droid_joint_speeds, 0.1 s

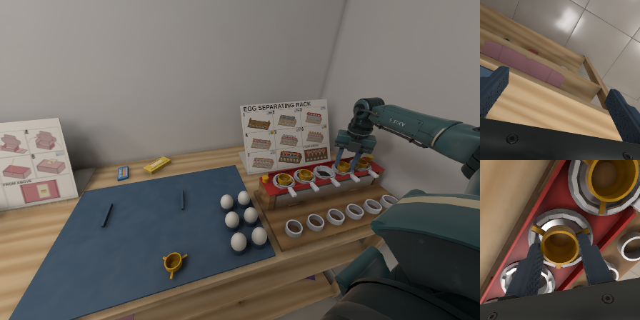R joints 89 89 -91 72 -89 88 41, 358 -644 122, 0 0 -100, -85 -53 0, 40. L joints 47 103 -39 114 101 -94 15, 314 474 207, 0 0 -100, 0 100 0, 110. Torso joints 387. Base. Head -31 35. Camera 105 -45 512, 70 -41 -58, -51 -86 0

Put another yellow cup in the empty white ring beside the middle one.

[0.00, 0.01, 0.00, 0.01, 0.00, -0.01, 0.01, 0.67, 0.00, 0.00, 0.00, 0.00, 0.00, 0.00, 0.00, 0.00, 0.000, 0.000, 0.000, 0.00, 0.00, 0.00]
